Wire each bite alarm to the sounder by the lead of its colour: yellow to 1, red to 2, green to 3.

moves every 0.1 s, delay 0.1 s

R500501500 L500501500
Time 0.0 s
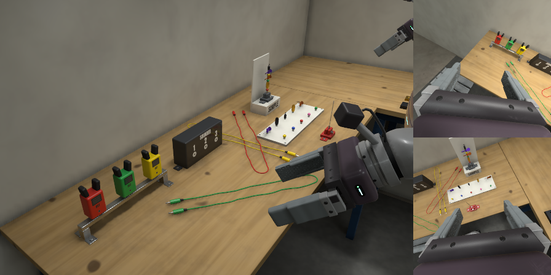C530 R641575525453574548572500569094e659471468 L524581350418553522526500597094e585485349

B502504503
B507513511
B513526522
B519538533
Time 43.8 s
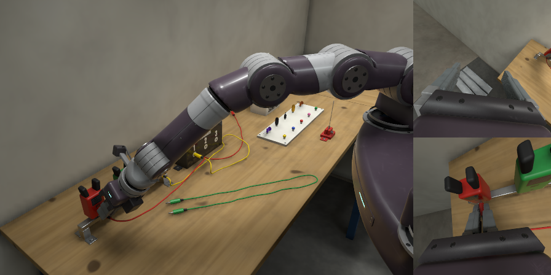C530 R434638403439577517556528578011e525556405 L505598289415553501501500600094e565502306

R493500508500501501500
R493500508
hold
hold
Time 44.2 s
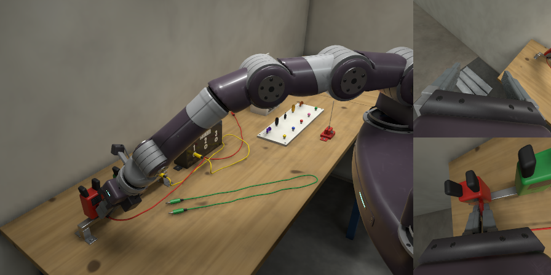C530 R433638403439577516556528578011e525557406 L505598289415553501501500600094e565502306

hold
hold
R498500504
R501500502
R502500501
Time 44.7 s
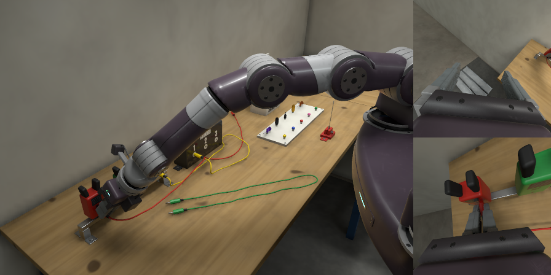C530 R433638403438577517556528578011e525556405 L504598290415553501501500600094e565502306

R503501500
hold
hold
hold
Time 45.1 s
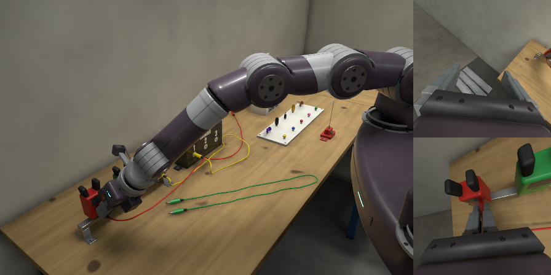C530 R433638403438576517556528578011e525556405 L504598290415553501501500600094e564502306

R503501501500501500514
R502501501
hold
hold
hold
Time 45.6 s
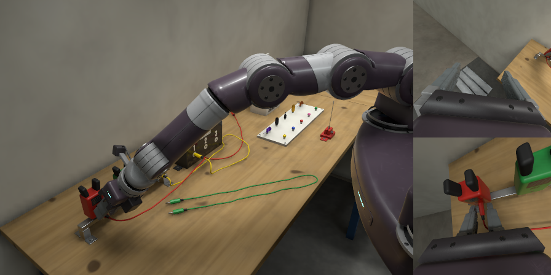C530 R433638403438576518557528577025e525556405 L504598290415553501501500600094e565502306

hold
R501500501
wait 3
R504496500
R508489499
R517480502
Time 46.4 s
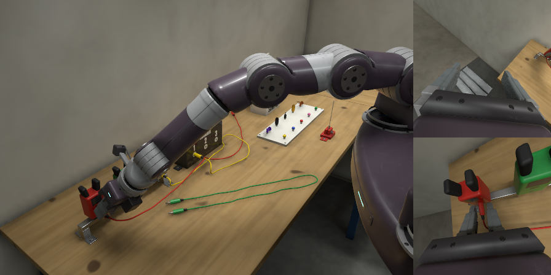C530 R434637403438576518557528577025e526553405 L504598290415553501501500600094e565502306

R526474509501501499500
R532471520501502499500
R536473530502504499500
R538478538502506498500
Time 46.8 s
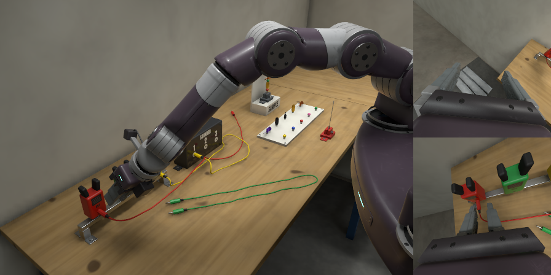C530 R444626408438576520558527577025e532534408 L504598289415553501501500600094e565502305

R537483543502507498500
R536487547503507498500
R535489549503508498500
R533492550503508497500
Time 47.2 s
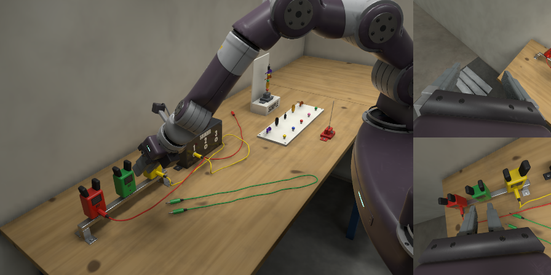C530 R459618426442577528566524572025e539522416 L504598290415553501501500600094e564502305

R532494551503507498500
R532496551503507498500
R532497552503508498500
R530498552503508498500
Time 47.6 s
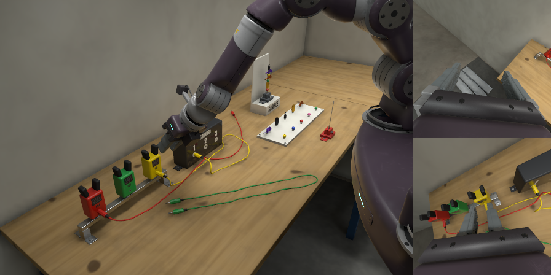C530 R472615446447577536573520566025e546516425 L504598290415553501501500600094e564502305

R529499553503507498500
R529501553503507498500
R529502553503507498500
R528502553503508499500
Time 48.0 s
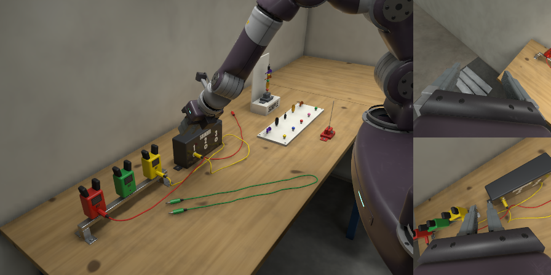C530 R484614468453577543579516559025e551515435 L504598290415553501501500600094e564502305

R528503553503508499500
R527504553503507498500
R526505553503507498500
R526506554503507498500
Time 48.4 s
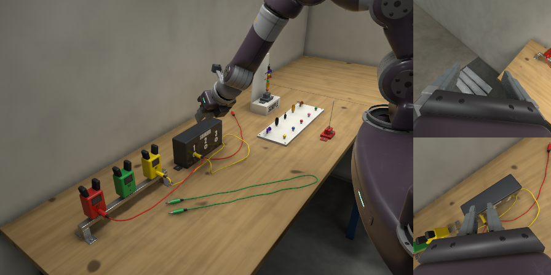C530 R495615490459576550585512551025e555516445 L504598290415553501501500600094e564502305

R526507554503507499500
R525508553503508499500
R525509553503508498500
R524510553503507498500
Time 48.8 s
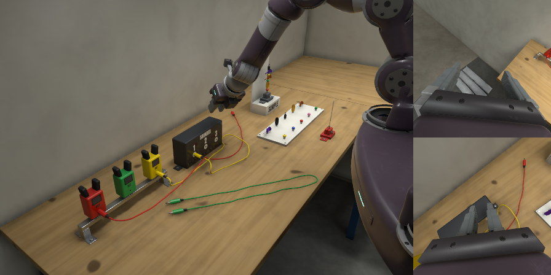C530 R505618512466575557590509542025e558521456 L504598290415553501501500600094e564502305

R523511553503507499500
R523513553503507499500
R522515552503507499500
R520517552503507499500
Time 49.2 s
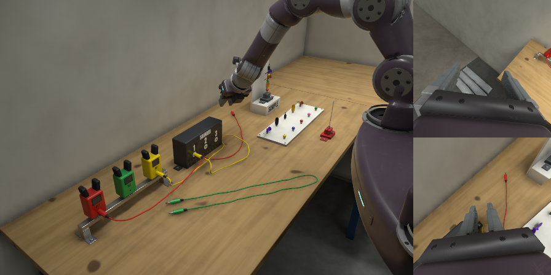C530 R514623534473574562594506534025e560529468 L504598290415553501501500600094e564502305

R518519551504507498500
R516522549504507498500
R513526545503507499500
R508526536503507499500
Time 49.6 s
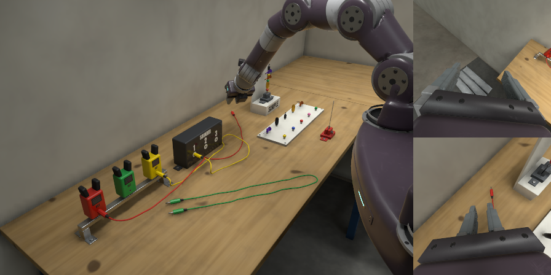C530 R521632556482572567597502524025e560542480 L504598290415553501501500600094e564502305

R504524526503507499500
R501518516503505499500
R499512508502504499500
R499506503502502500500
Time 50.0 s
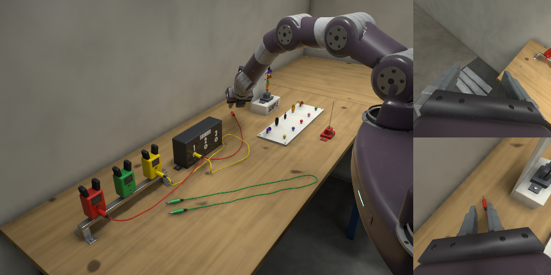C530 R522641565489570570599500516025e557553484 L504598290415553501501500600094e564502306

hold
hold
hold
hold
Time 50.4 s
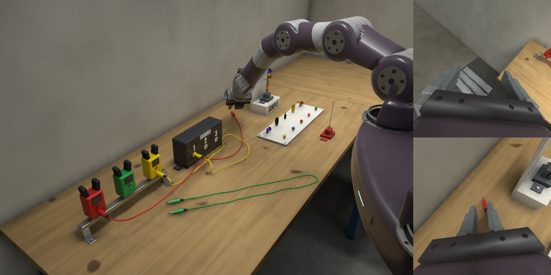C530 R522642566489569571599500515025e557554484 L504598290415553501501500600094e564502306

hold
hold
R500500498
hold
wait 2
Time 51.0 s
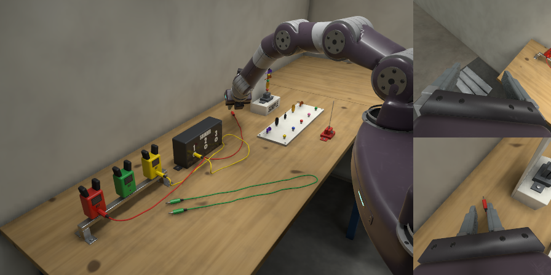C530 R522642566489569571599500515025e557554484 L504598290415553501501500600094e564502306

R501503502
R502507506
R502511510500499500500
R501513512500498500500
R501515512500498500500
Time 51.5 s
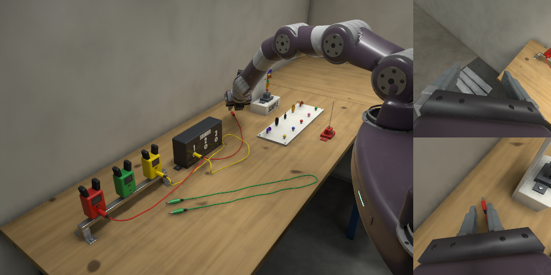C530 R522645569489569571599500516025e558560486 L504598290415553501501500600094e564502306

R501515511500498501500
R501514507
R500512504500498500500
R499508502
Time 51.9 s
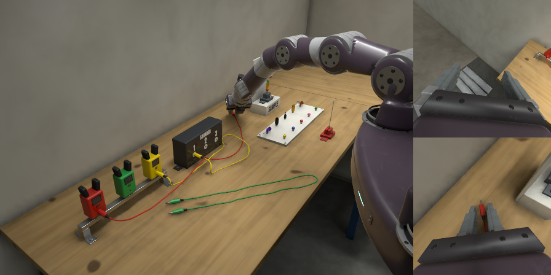C530 R523651573487570570598500518025e559568488 L504598290415553501501500600094e564502306

R500505500
hold
hold
hold
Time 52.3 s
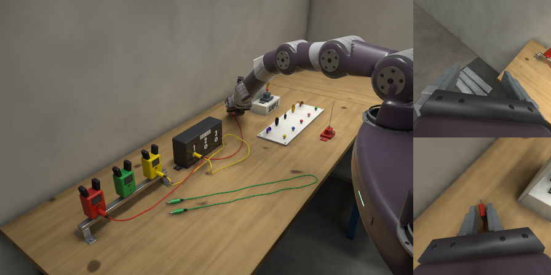C530 R522652573486570570598500519025e560569488 L504598290415553501501500600094e564502305

R500503500500500500476
hold
hold
hold
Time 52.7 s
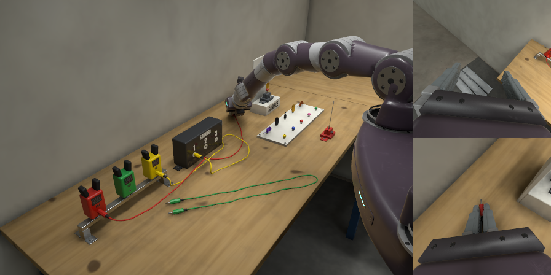C530 R522652573486569571598500519010e559569488 L504598290415553501501500600094e564502305

hold
hold
R503497497
R506491493499499500500
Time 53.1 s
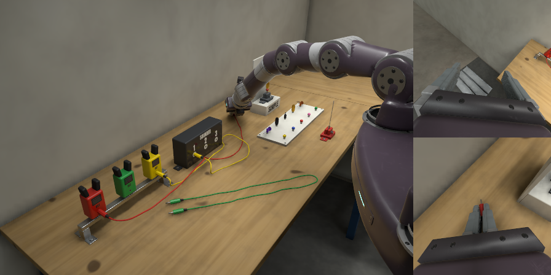C530 R523652573486570570598500519010e560568488 L504598290415553501501500600094e564502305

R509482484497497500500
R512478471494495500500
R512477457491492501500
R511481448489490501500
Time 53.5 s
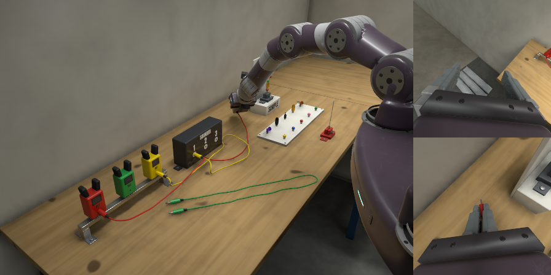C530 R526644562480574564596502527010e563552484 L504598290415553501501500600094e565502306

R509486443488489501500
R506491441488489502500
R503495440488488503500
R501497439489488504500
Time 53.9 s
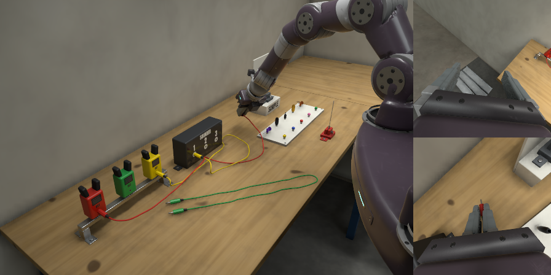C530 R528639538469582548591511541011e571541471 L504598290415553500501500600094e564502306

R498498440490488505500
R496500440491488505500e518495467
R493502440491488506500e513493473
R491503440492488508500e509490480
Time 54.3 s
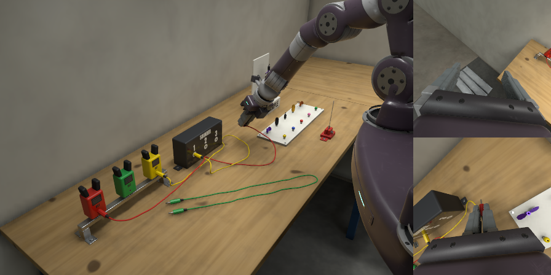C530 R526638513456584531582523553011e579539457 L504598290415553501500500600094e565502306

R488504440493487510500e502488486
R485505443495488511500e496490491
R479507447498489512500e490495494
R473509455502491513500e485502496
